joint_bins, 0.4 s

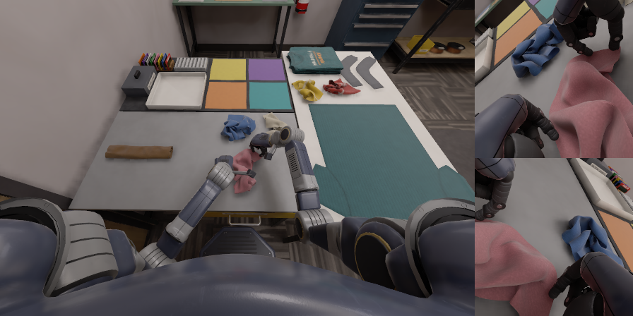R joints 7 20 -12 75 32 -69 -51, 520 -96 782, 0 0 -100, 62 79 0, 15, tips 15 26 125, 15 68 126, 6 43 75, -10 40 66, -22 39 59. L joints -54 -1 18 97 -22 -67 39, 416 39 782, 0 0 -100, -100 0 0, 15, tips 15 -26 125, 15 -68 125, 6 -43 74, -10 -41 66, -21 -39 60. Torso joints 615. Base. Head 0 60. Camera 100 0 1459, 50 0 -87, 0 -100 0

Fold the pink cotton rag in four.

128 128 128 126 128 130 127 41 128 128 128 128 128 128 128 128 128 128 128 128 128 128 128 128 128 128 126 129 129 128 41 128 128 128 128 128 128 128 128 128 128 128 128 128 128 128 128 128 128 128 128 128
